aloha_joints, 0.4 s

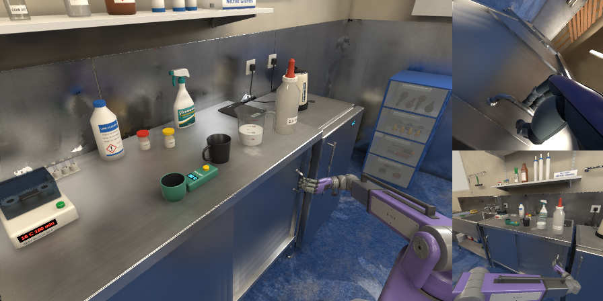R joints 48 69 140 88 -95 159, 616 -284 632, 98 17 0, -17 98 0, 25, tips 15 27 122, 21 68 123, 4 65 123, -12 63 120, -27 66 108. Torso joints 372. Camera 165 742 1440, 59 -63 -50, -73 -68 -1
[0.835, 1.198, 0.140, 1.543, -1.651, 2.768, 0.26, 0.015, 0.027, 0.122, 0.021, 0.068, 0.123, 0.004, 0.065, 0.123, -0.012, 0.063, 0.120, -0.027, 0.066, 0.108, 0.372]

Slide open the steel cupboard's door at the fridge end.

[0.835, 1.198, 0.140, 1.542, -1.652, 2.767, 0.14, 0.015, 0.033, 0.122, 0.021, 0.063, 0.123, 0.004, 0.057, 0.123, -0.012, 0.061, 0.119, -0.027, 0.058, 0.108, 0.372]
